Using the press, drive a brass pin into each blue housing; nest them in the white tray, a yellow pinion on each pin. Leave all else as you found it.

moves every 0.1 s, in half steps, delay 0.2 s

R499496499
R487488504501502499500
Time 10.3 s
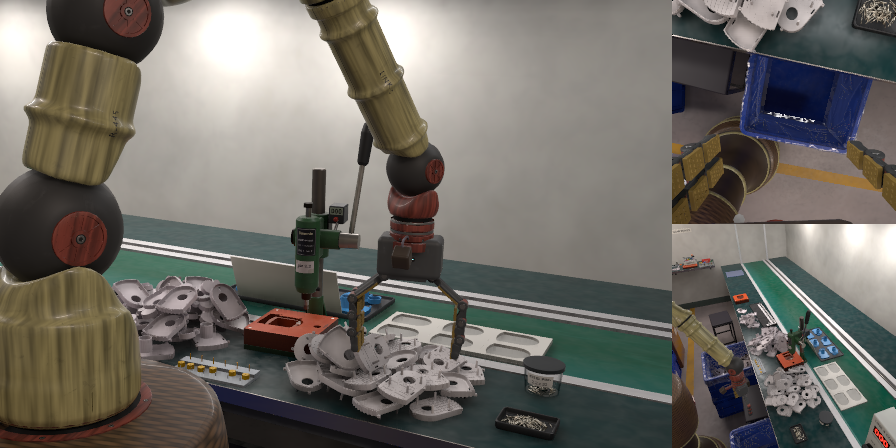C511 R530601521500600500597500478132e476453479

R471476510503504497500
R448456521506508495500
R428440528507510493500
R415428535509512492500
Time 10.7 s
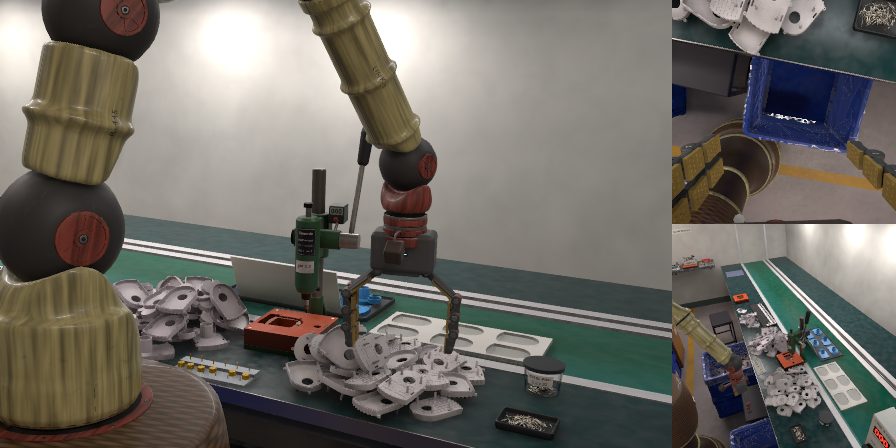C511 R525597524502600502597499475132e471449478

R411426536510512493500
R412426535510514496500
R412428532511512498500
R413426529513512499500
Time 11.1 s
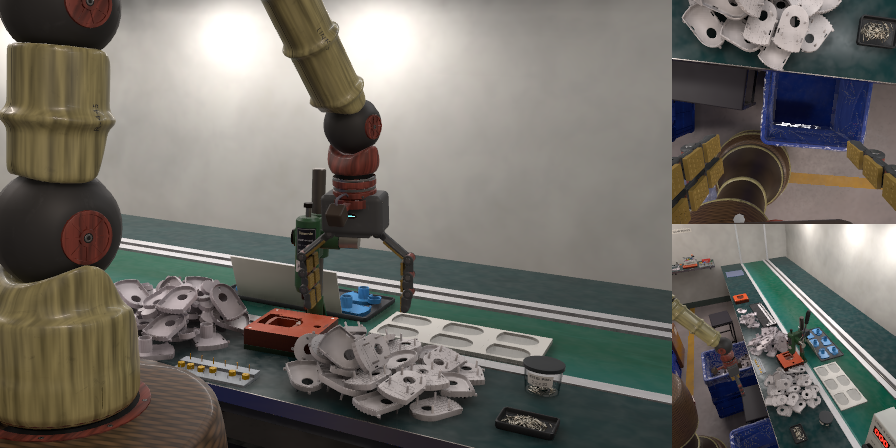C511 R508583531508599508594495466132e453441470

R410426526513512499500
R408424525514512501500
R410424523515510502500
R410424521514510503500
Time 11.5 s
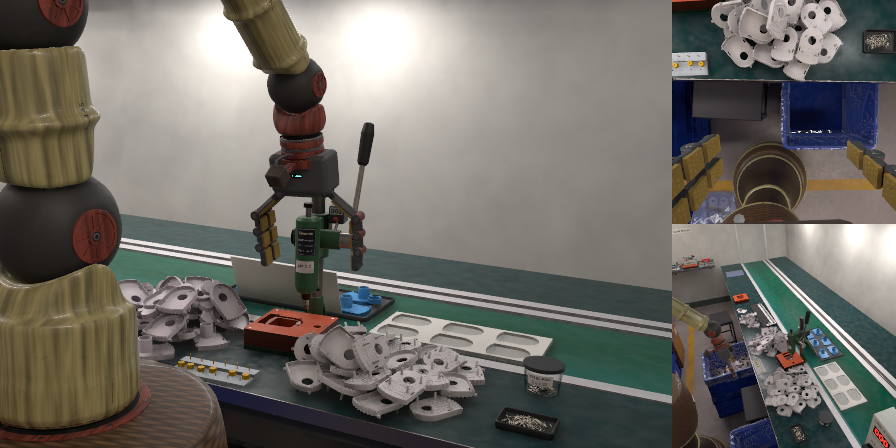C511 R490569537512598516590496457132e438435457

R410424518515510505500
R410424518515510505500
R409424516515508508500
R409424513515508511500
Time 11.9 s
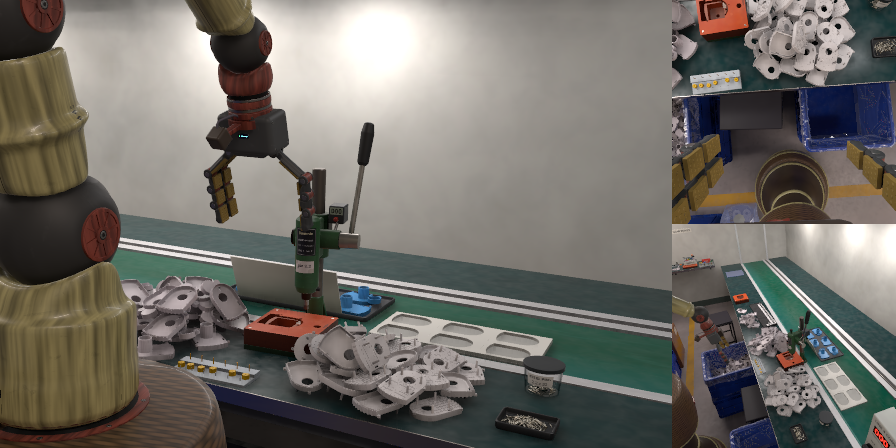C511 R472554541512596526587502451132e429433441

R409424511515508511500
R409422508515508511500
R411422506517506512500
R411422504516506515500
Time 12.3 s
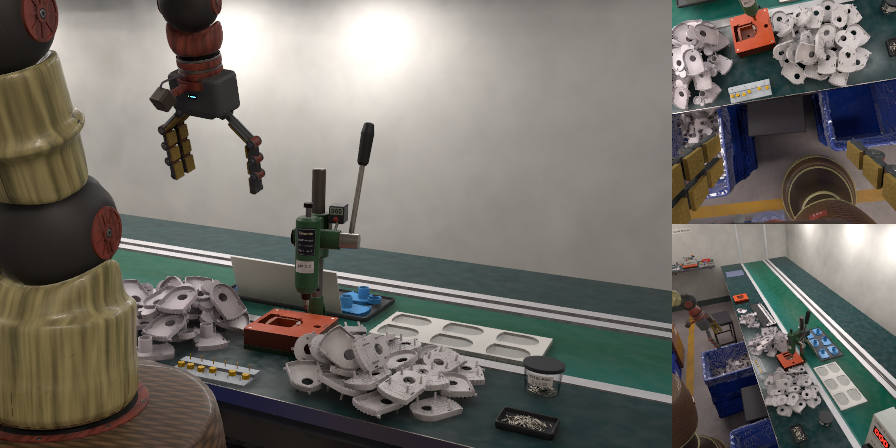C511 R450537544509593537583513446132e426433426

R409422502515506516500
R408422501513506518500
R408422498512504519500
R414424495512504519500
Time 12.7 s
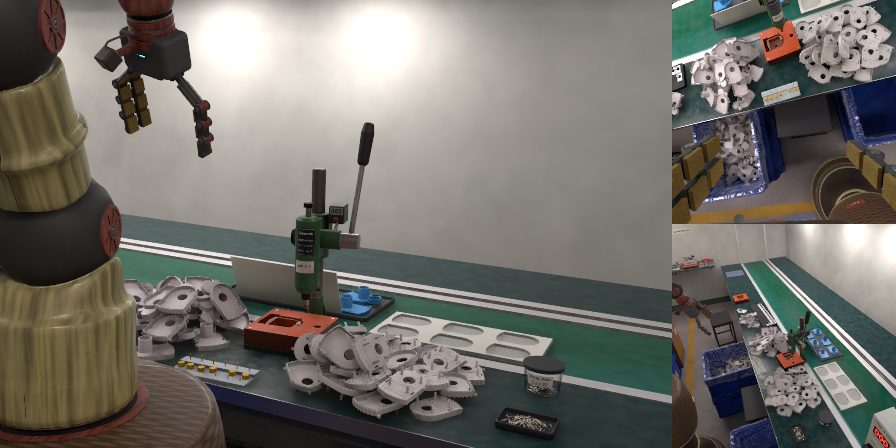C511 R432522545502589546578527444132e428435413

R420430493511502517500
R437444493506502516500
R455460495504502513500
R475476499502500509500
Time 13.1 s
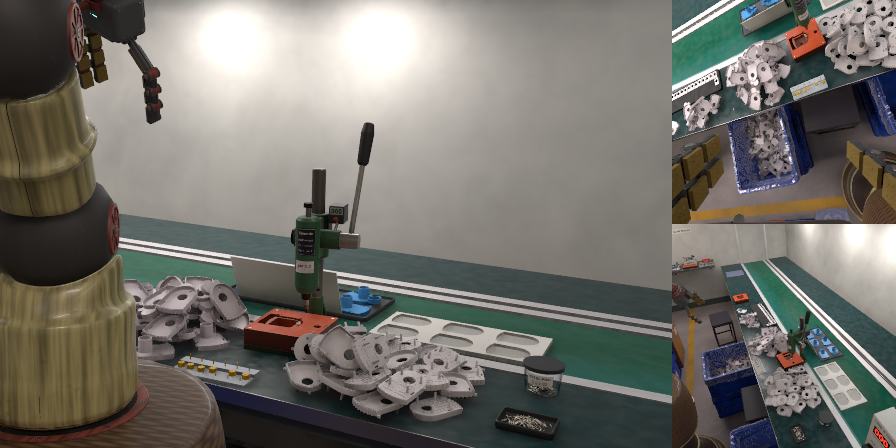C511 R417510544495586551574538444132e434437406

R490488498
hold
hold
hold
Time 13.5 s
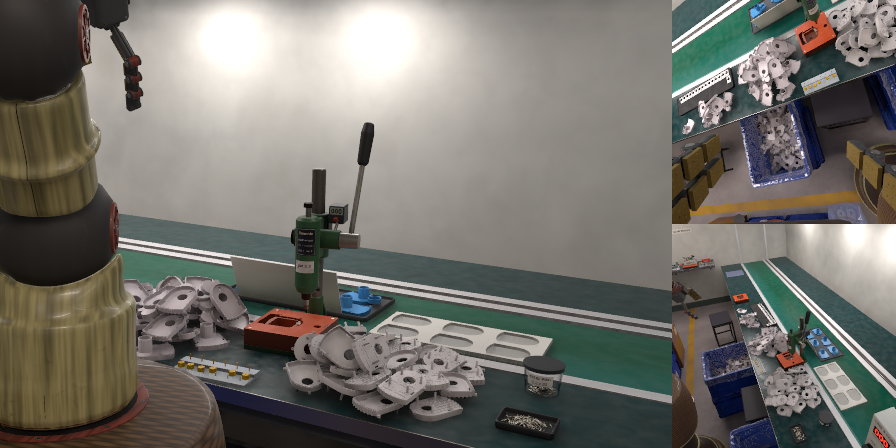C511 R414508544493585552573540445132e435437406

hold
R504496496
R506494495
R503494494
hold
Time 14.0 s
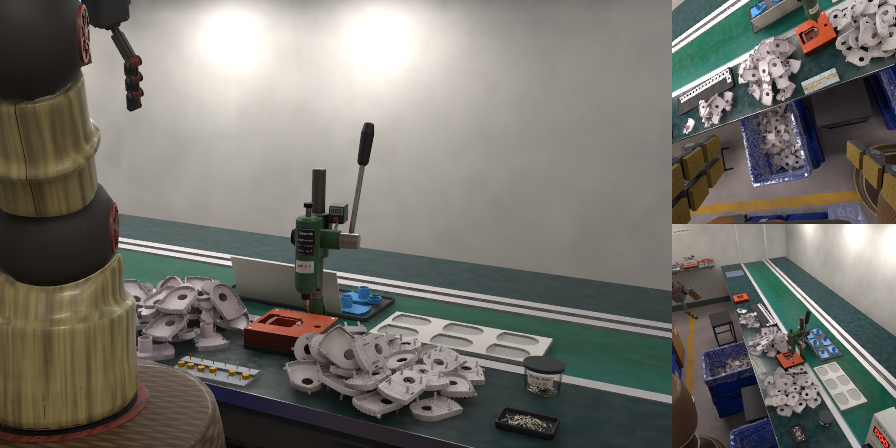C511 R415508544492585552573540445132e435437405

hold
hold
B502501499
B509505495
B519512488
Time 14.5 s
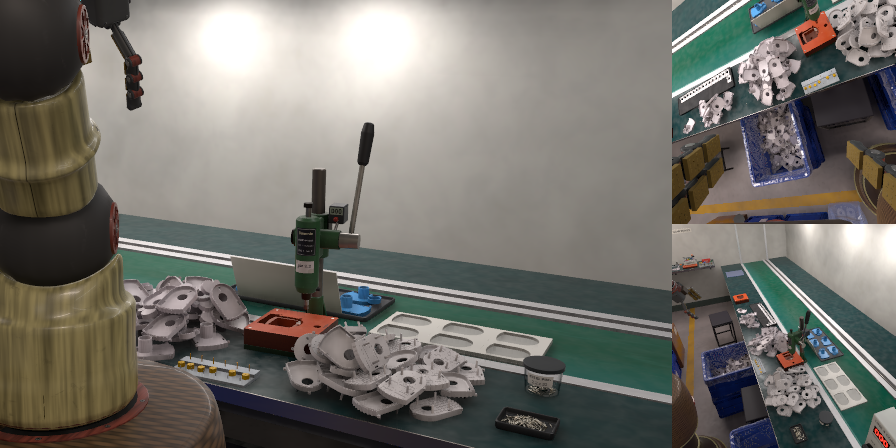C511 R415508543492585552573540445132e435437405

B529518481
B538523476
B544526473
B547528472
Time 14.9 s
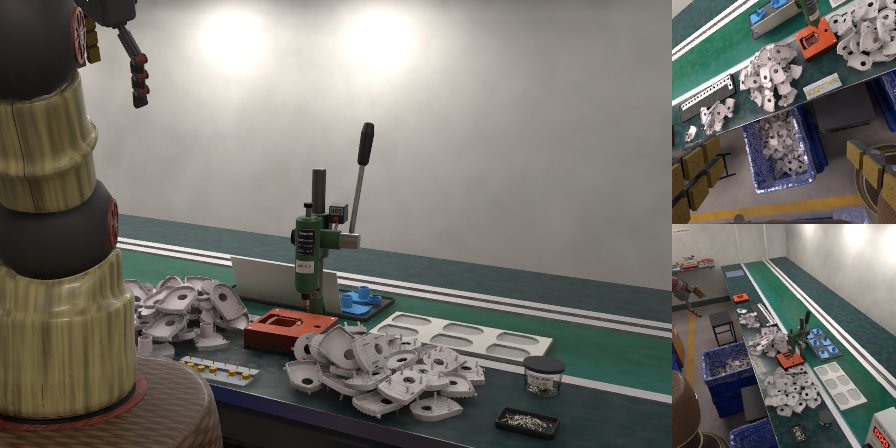C511 R416507555495585553570541442132e429437417

B547527471
B544526473
B538522477
B529517482
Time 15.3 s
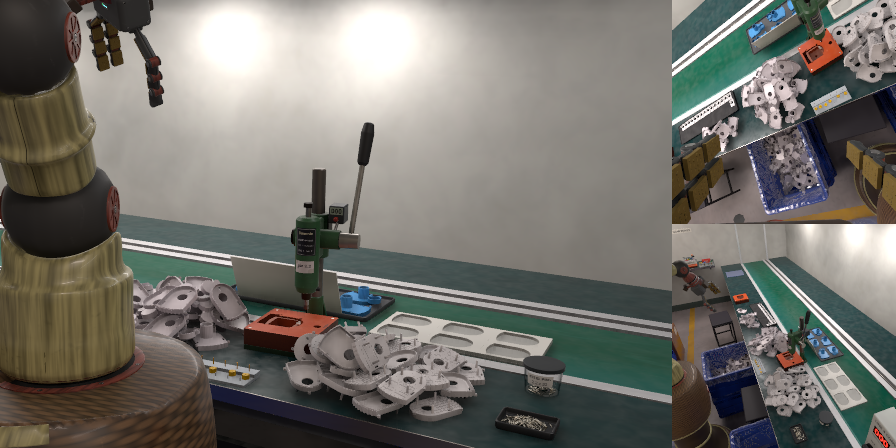C511 R419508577499585552565540436132e422437437

B519511488
B509506494
B509510494
B516520487
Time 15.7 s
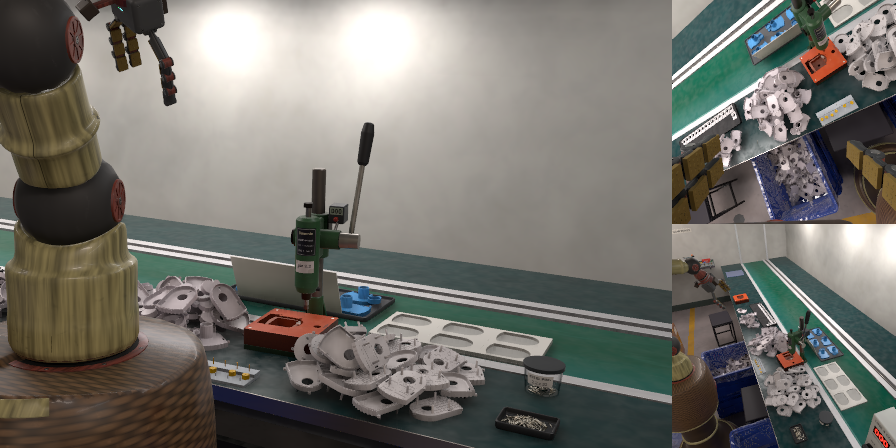C511 R421508587501585553563540433132e418437446

B526531479
B531535476
B529532478
B519522485
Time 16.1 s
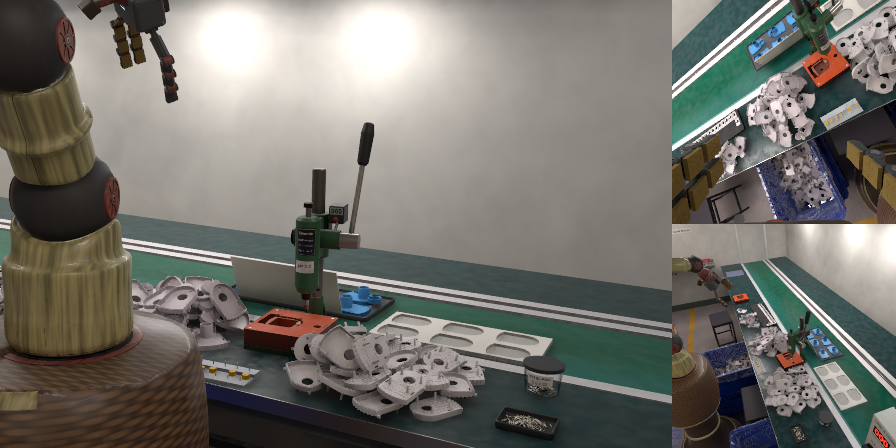C511 R420507598503585553559541431132e411437460

R508492485
hold
hold
hold
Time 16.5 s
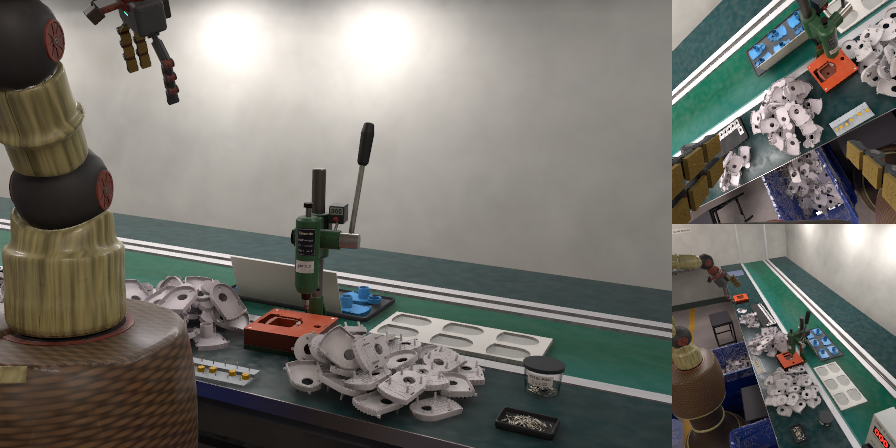C511 R420507605505585552557540429132e406438464

hold
hold
hold
hold
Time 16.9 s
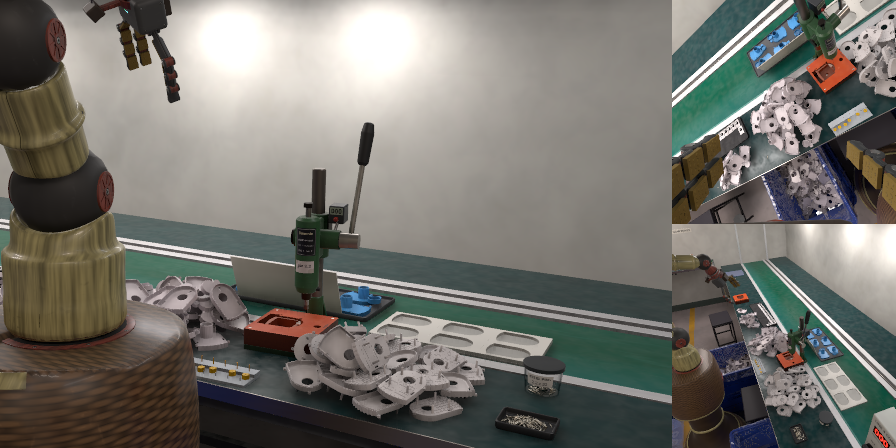C511 R420508605505585552558540429132e407437466

hold
hold
hold
R501502499
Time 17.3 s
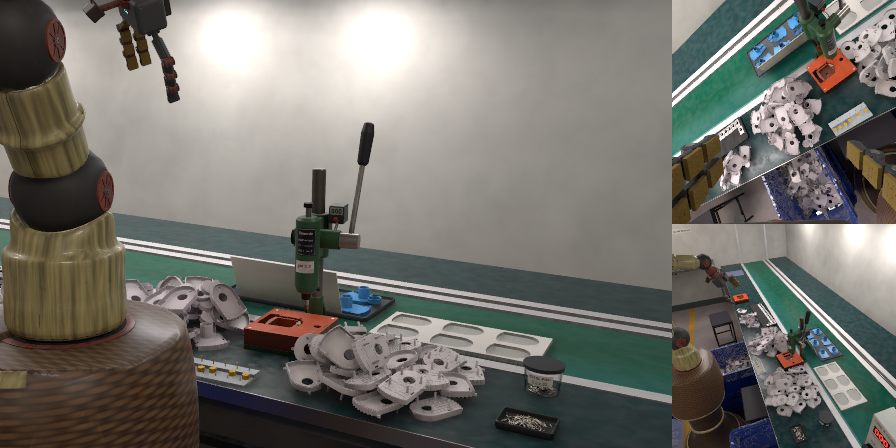C511 R420507605505585552558541429132e407437466

R500512497e500514500
R502524496e500530500
R502538496e500542500
R502544496e500544500
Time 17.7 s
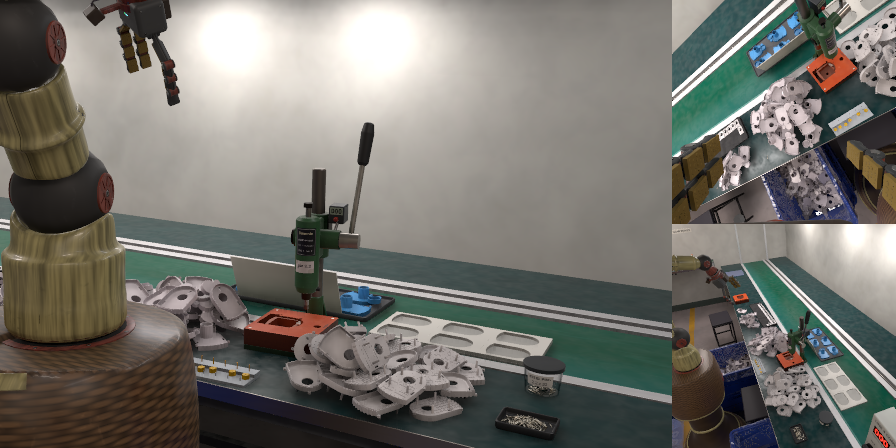C511 R420512605505585552558540429132e407440466

R502552496e501544501
R502548496e500544500
R502542496e500544500
R500538497e500544500
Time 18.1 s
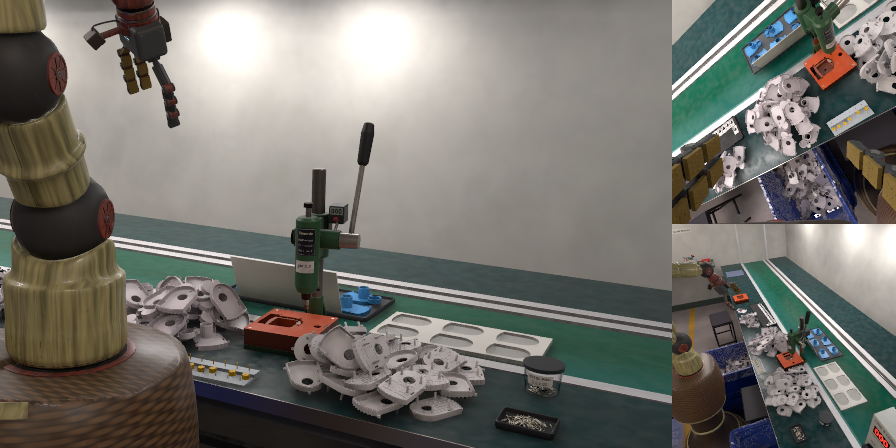C511 R420521605505585552558540429132e407449466

R500540497e500544500
R502540496e500544500
R502540496e500544500
R502540496e500544500
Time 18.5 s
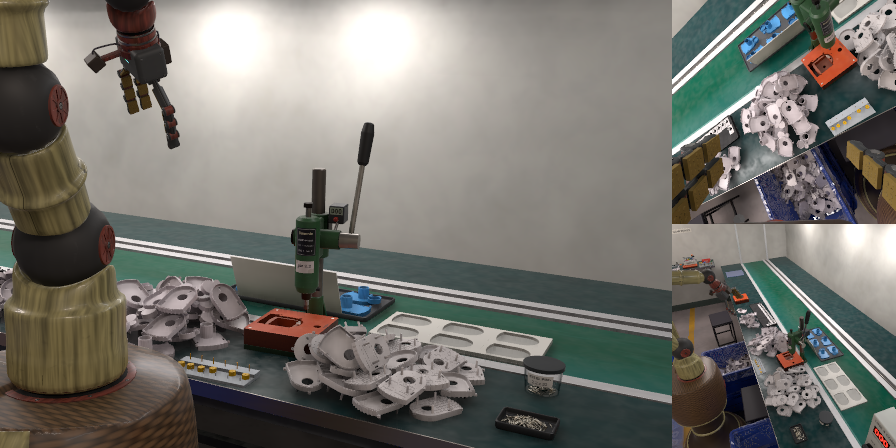C511 R420530605505585552558540429132e407457466

R503540497e500544500
R503540497e500544500
R500540497e500544500
R500540497e500544500
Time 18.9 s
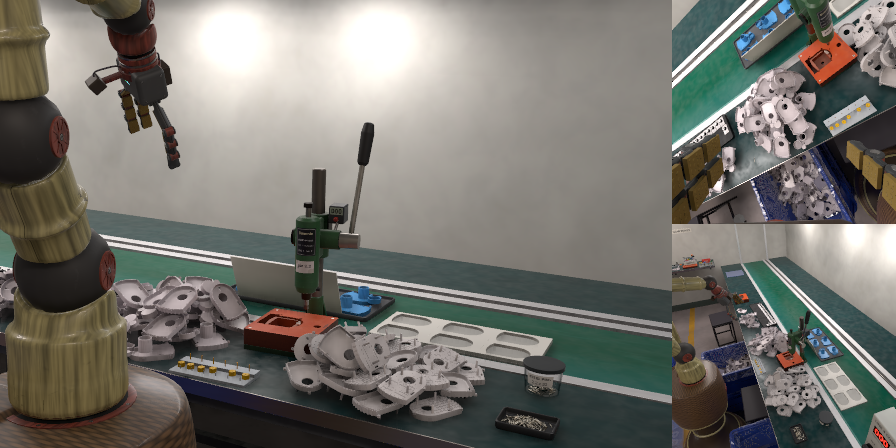C511 R420540605505585552558540429132e407466466

R502538496e500544500
R502538496e500544500
R502534496e500544500
R500526497e500542500
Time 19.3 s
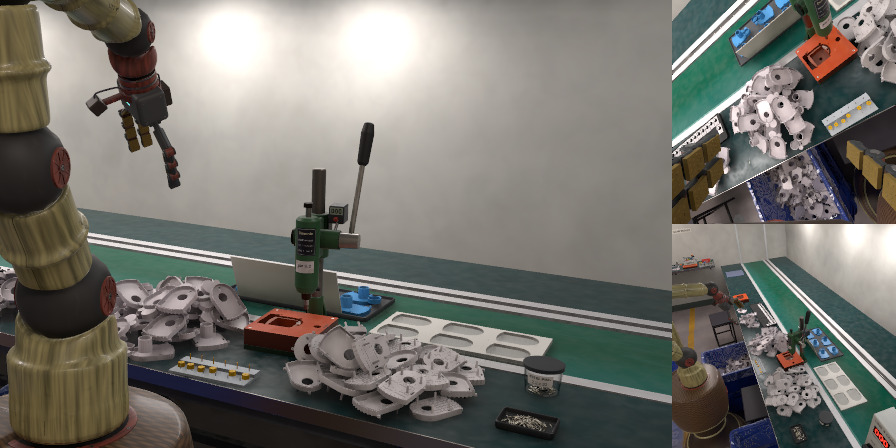C511 R420547605505585552558540429132e407475466

R500512497e500526500
hold
hold
hold
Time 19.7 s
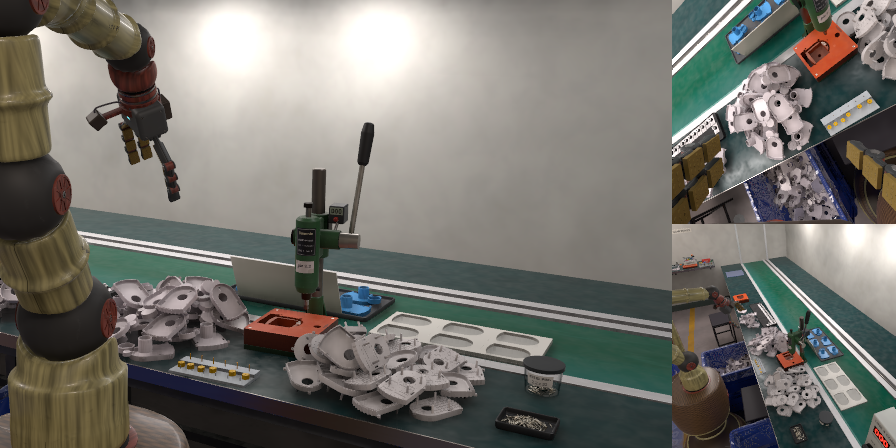C511 R420551605505585552558541429132e407481466

hold
hold
R509514498498512507460
R518532499495526513460
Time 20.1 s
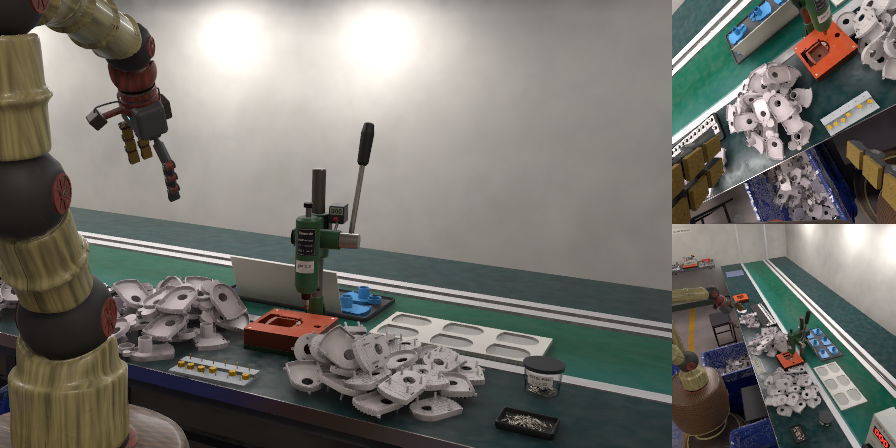C511 R420551605505585552558540429132e407481466

R530556500492544521460
R537568501489556526500
R541576503489564529500
R541580503488566528460
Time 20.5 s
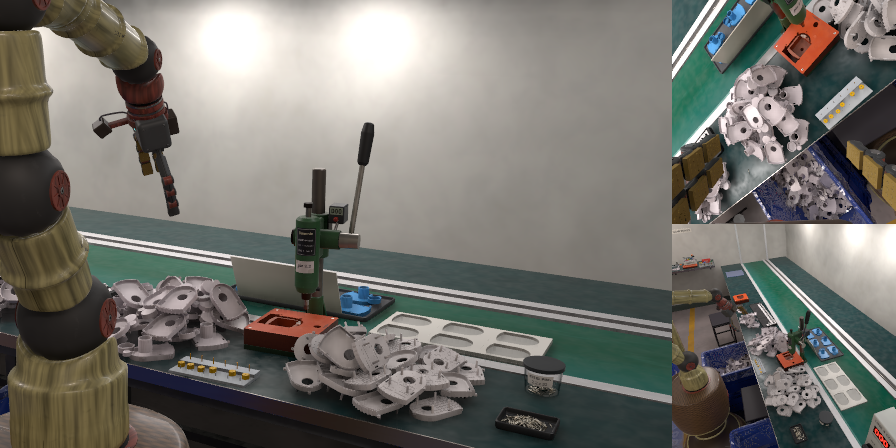C511 R425561605506588546530543415130e406479473

R540580502489566526460
R540578502489566524460
R541578500491568522460
R540580502489568521460
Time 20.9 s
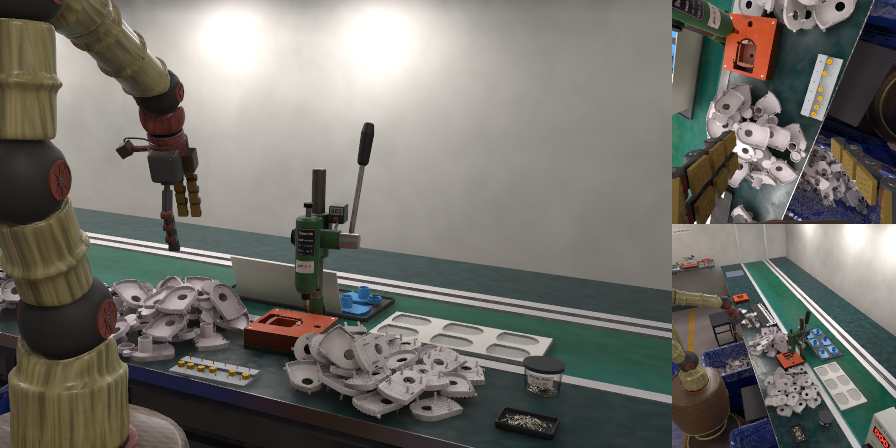C511 R434580607507594534473535410092e407477487

R540580502489568521460
R540578502488568519460
R540578502489570518460
R540578502489570515460
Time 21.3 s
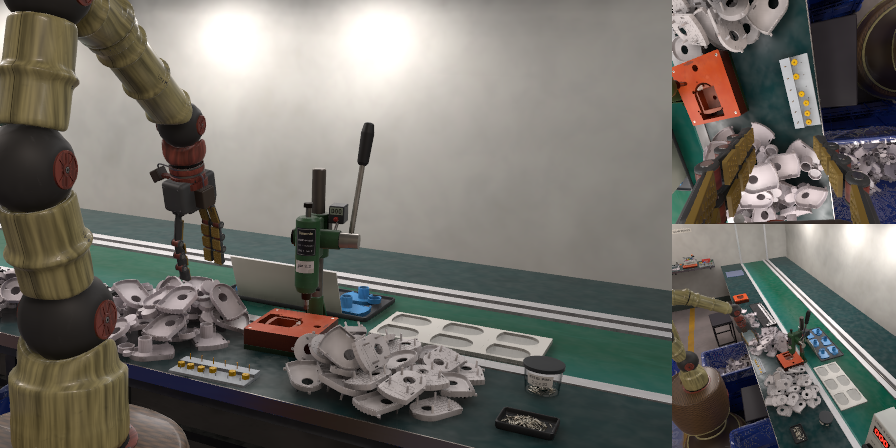C511 R441595608507597524434522428060e411476504

R540580502491570514462
R540578502490570512500
R540580502488572511500
R540578502487570509500
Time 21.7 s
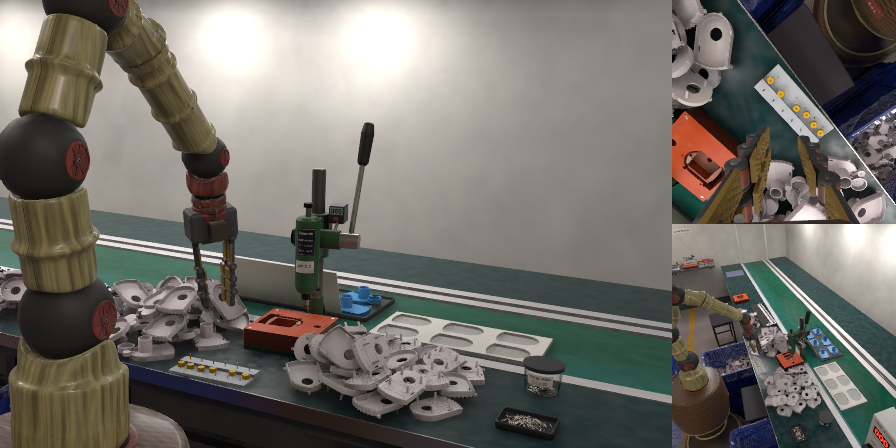C511 R450614609504599511404507473020e417479522

R537574501488566508500
R532564503490560507500
R524548500493546504500
R516530499496530501500
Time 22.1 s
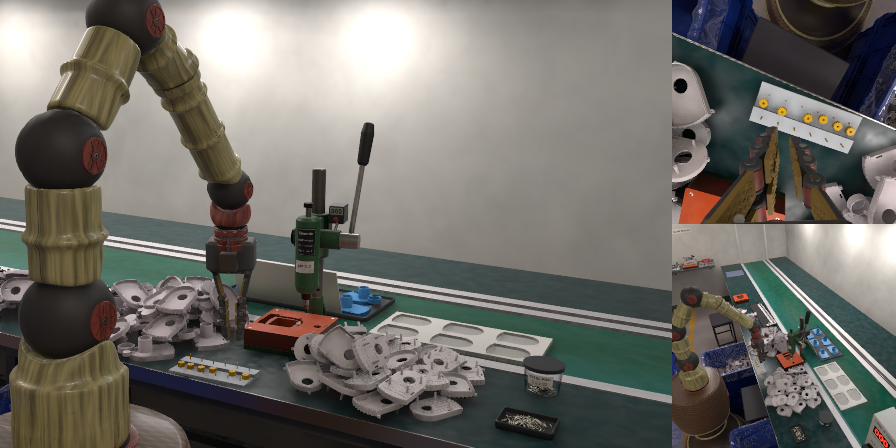C511 R457627610501600502401501513013e426485539

R509512498
R503502497500504500500
hold
hold
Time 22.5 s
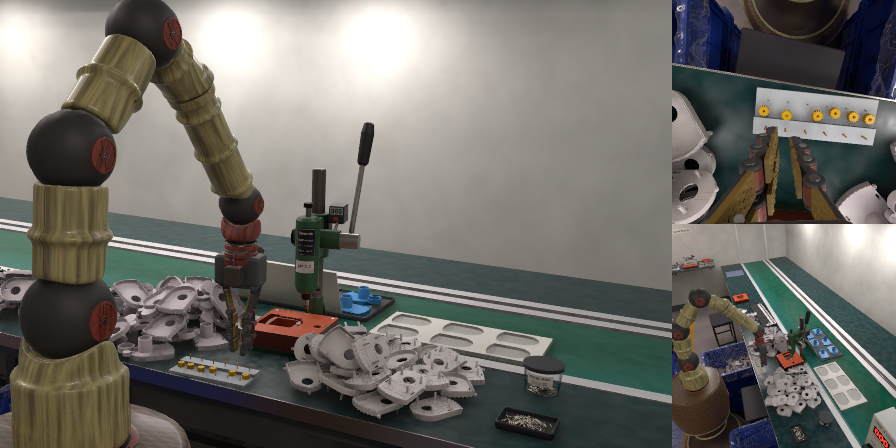C511 R459632609500600500403500526013e428488543

hold
hold
hold
R500496500
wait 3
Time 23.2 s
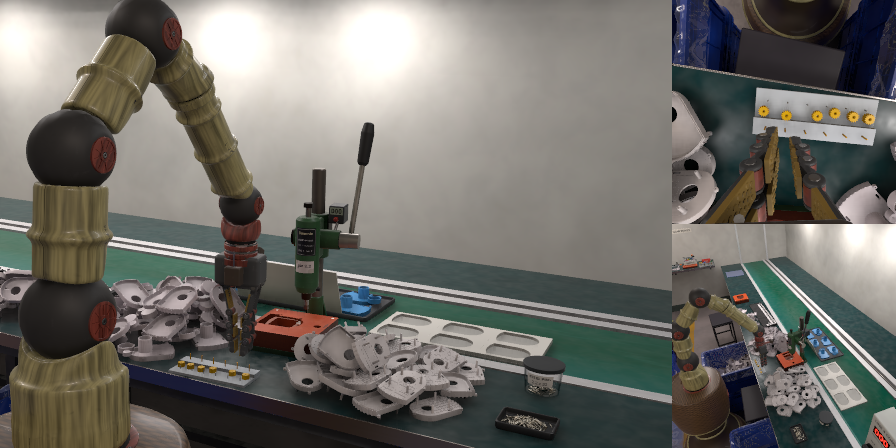C511 R459632610500600500403500526013e428488544

R499512496
R497526494
R497532494
R499522496
R500510497
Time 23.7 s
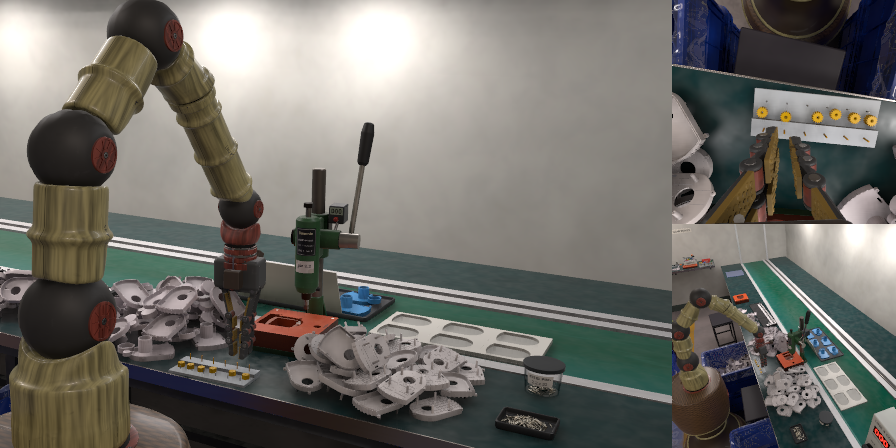C511 R458635610500600500403500526013e429489546

hold
hold
R500496497500500500487
hold
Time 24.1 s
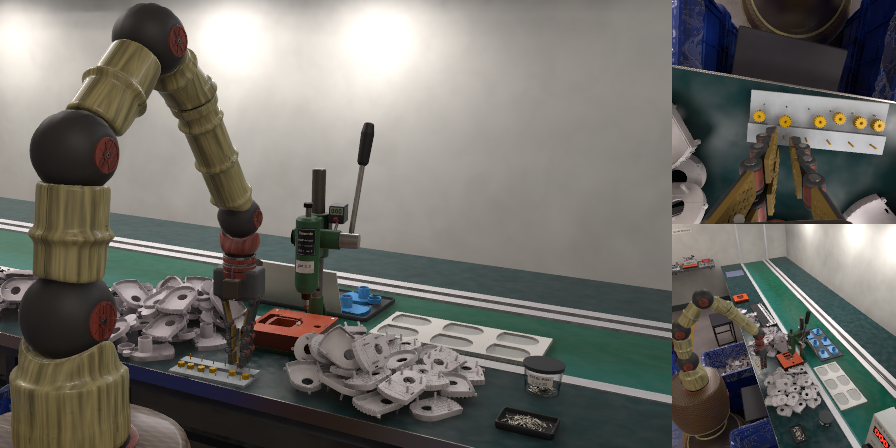C511 R458638609500600500403500526013e430490547

hold
hold
hold
hold
hold
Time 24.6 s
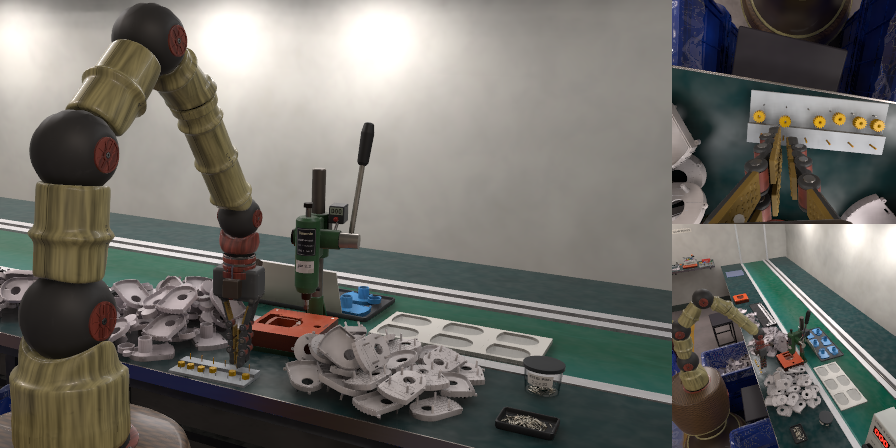C511 R458638609500600500403500526002e430490547

hold
hold
hold
R501486499
R503476503501500499500
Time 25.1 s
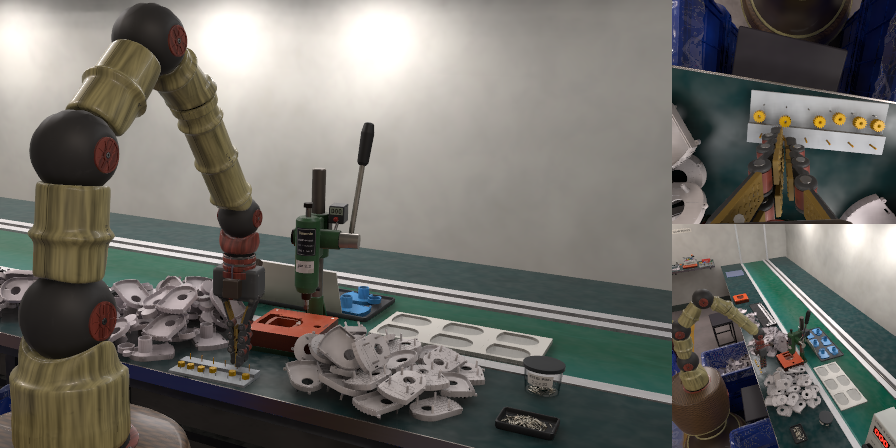C511 R458638609500600500403500526001e430490547

R516472523513500493500
R531480548526500490500
R541494565533502486500
R543508570535502484500
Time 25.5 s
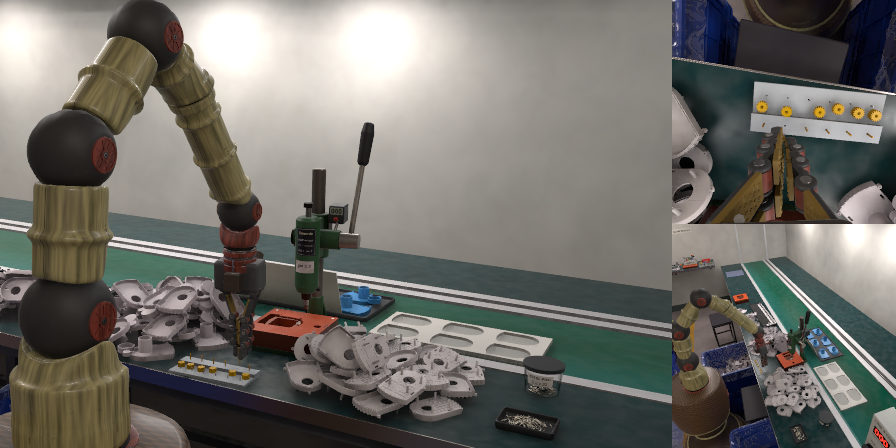C511 R461634614504600508404502526001e429488544

R528524548525502488500
R511532517
R500526497
R498516489
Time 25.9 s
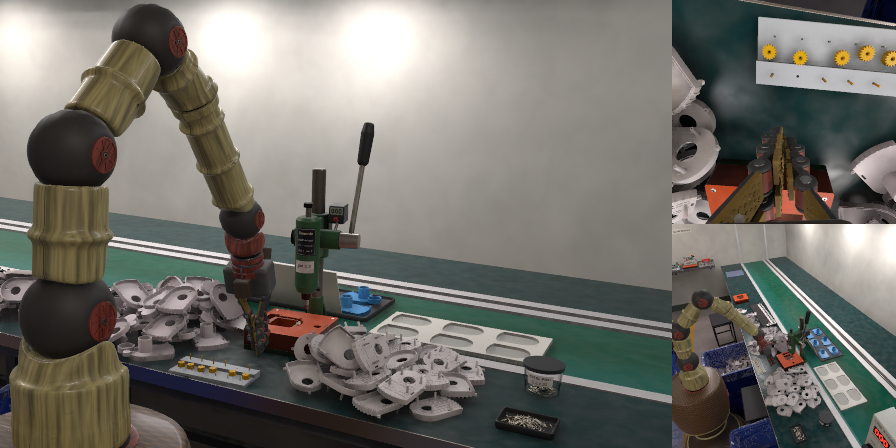C511 R467638624511597523404505528001e430491547

R496510484
R495512480
R496512481
R496510481
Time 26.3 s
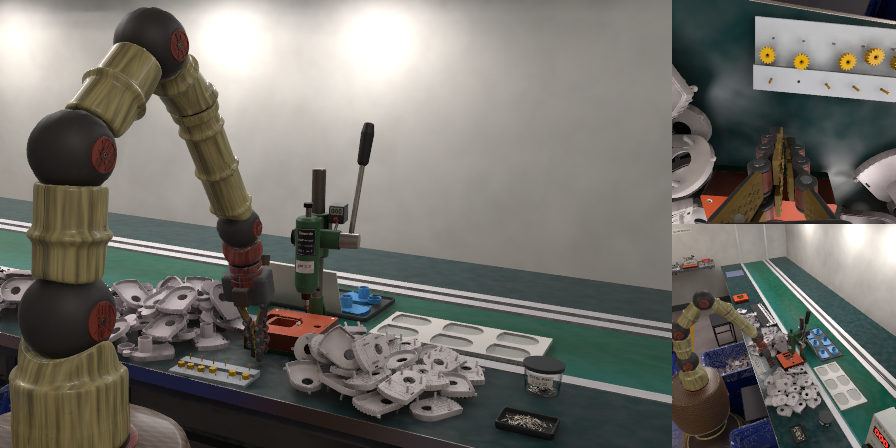C511 R466640622512596524404505528002e430492547

R496510484
R496510484
R496512484499502501500
R496512484
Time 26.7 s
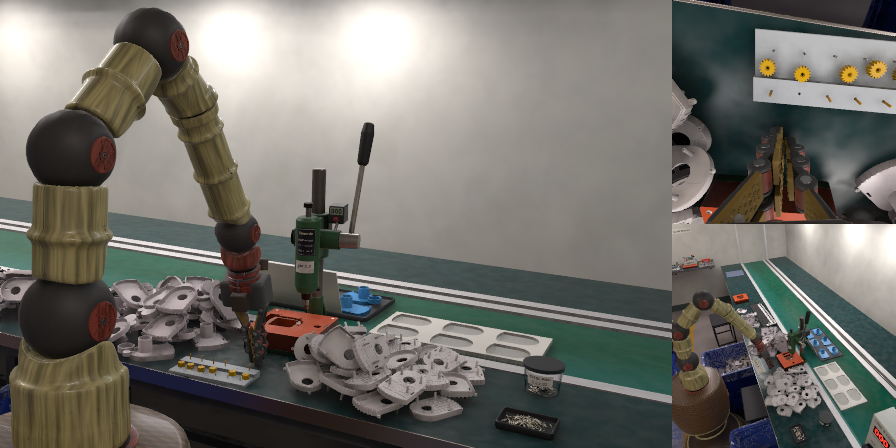C511 R466642620512596524404505528002e430492547

hold
hold
hold
R498494489506500497500
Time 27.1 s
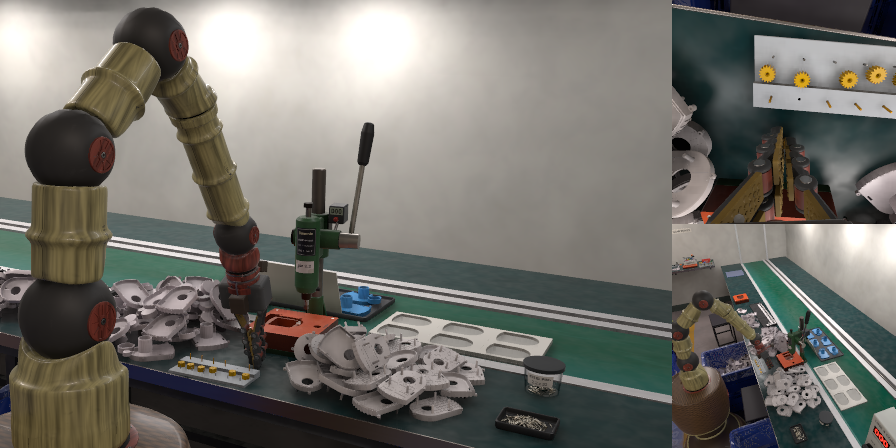C511 R466642619512596524404505529001e430492546

R498478489516500494500
R499464493526500490500
R499458499532500487500
R501462499532500484500
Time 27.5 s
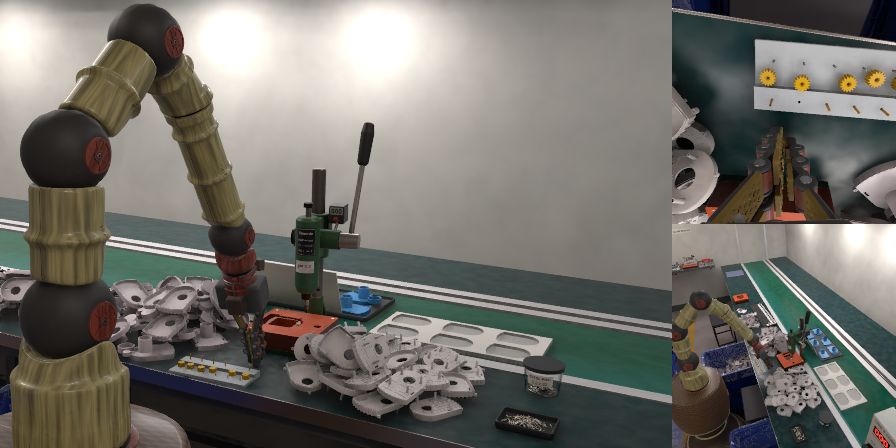C511 R465638618517592536405506529001e428489540

R512464510538502479500
R527464529548504472500
R539466545558506468500
R545468554561508468500
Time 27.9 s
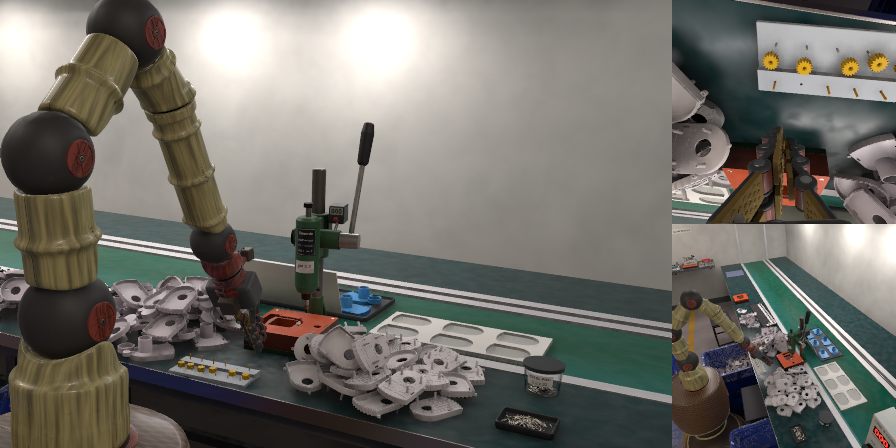C511 R468632621530577556406512533001e424489534

R547472557562508467500
R547476560561508466500
R542488560558506468500
R537498558555504471500
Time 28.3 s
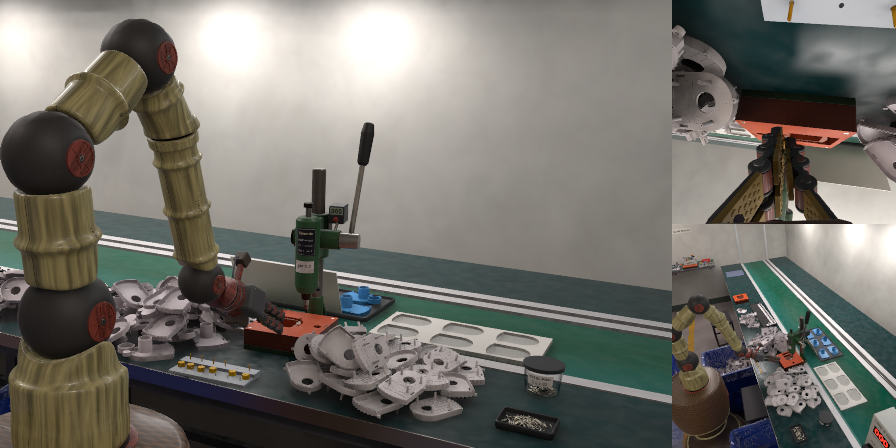C511 R477626633547540579412517544001e429501545

R528506548545500478500
R519508532532500484500
R511504517519500491500
R504500507510500496500
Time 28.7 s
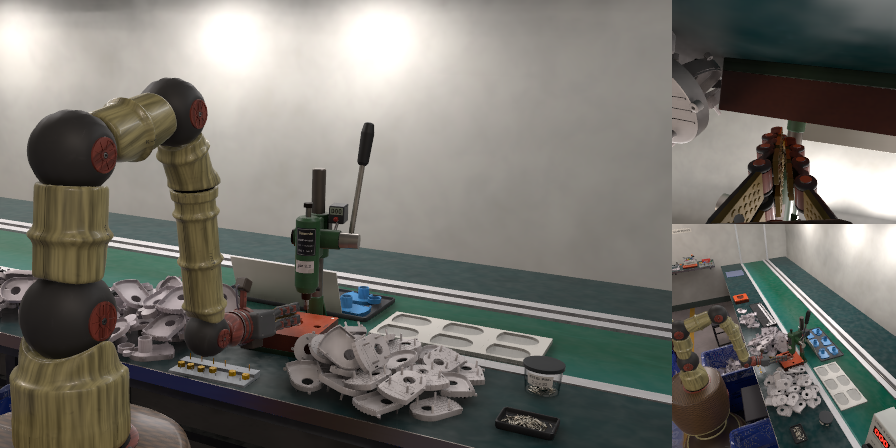C511 R483627643552506585415517550001e437521561

hold
hold
hold
hold
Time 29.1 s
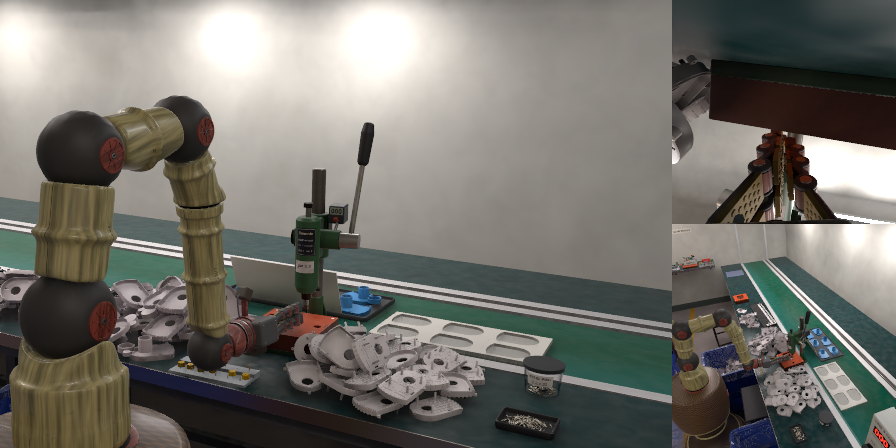C511 R484627644552502585416517551001e437524563

hold
R503498500
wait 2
R500496497
hold
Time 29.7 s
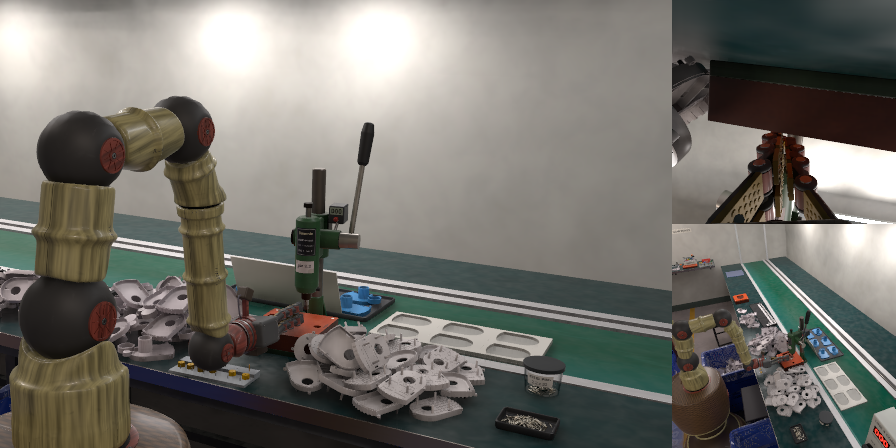C511 R484627644552502585416517551001e438524563

hold
R504502502
R510508505
R512512508
R511510512
R508504512
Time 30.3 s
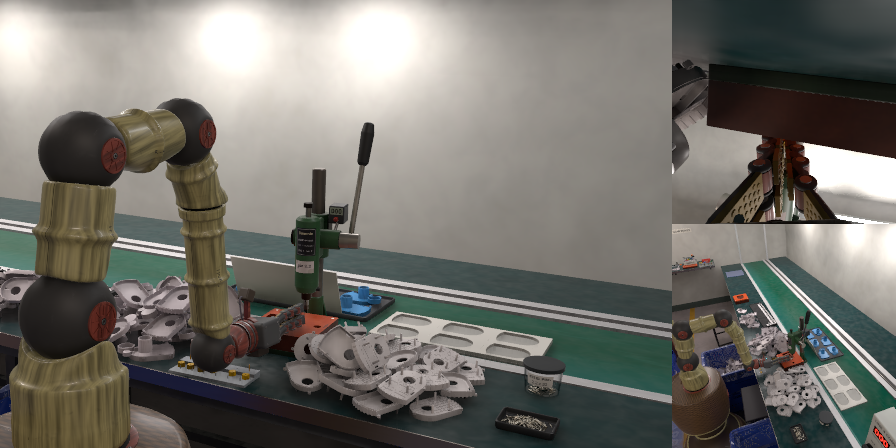C511 R486629646552502585416517551001e439526564

R507498510
R505498506
R504496504
R501494501
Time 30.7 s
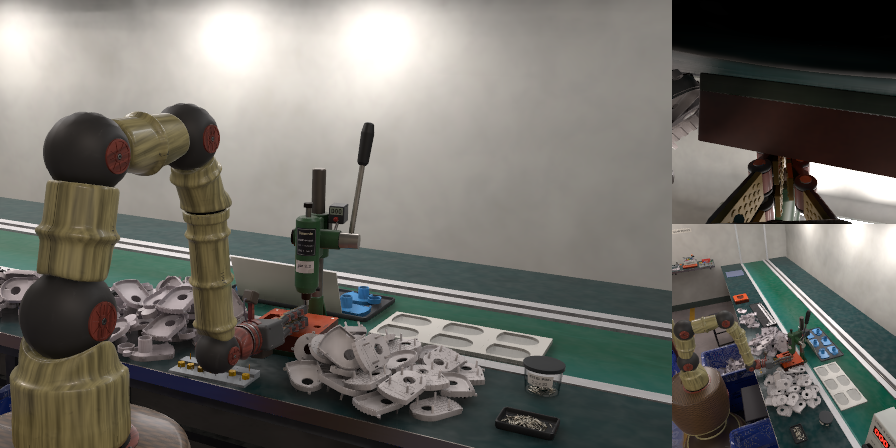C511 R487630648552502585416517551001e439527566

R501490499
R501490499
R501490499
R500492497
